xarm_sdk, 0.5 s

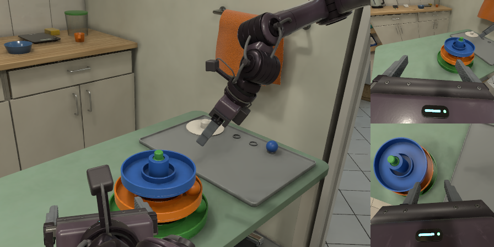R 437 -260 181, 49 -11 -86, -23 -97 -1, 54. L 562 118 227, 43 -85 -29, -90 -44 -5, 110. Base. Camera 381 540 573, 12 -90 -42, -99 -15 4
right.set_servo_cartesian([437.2, -259.5, 181.5, -179.2, -30.2, -13.7])
right.set_gripper_position(418)
left.set_servo_cartesian([562.1, 118.3, 226.6, -169.8, -72.8, -73.6])
left.set_gripper_position(850)
base.move(0.0, 0.0, 0.0)

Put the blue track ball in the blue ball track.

right.set_servo_cartesian([366.6, -364.7, 144.9, -179.6, -29.0, -31.4])
left.set_servo_cartesian([562.0, 117.9, 226.8, -169.6, -72.8, -73.8])
base.move(0.0, 0.1, 0.0)
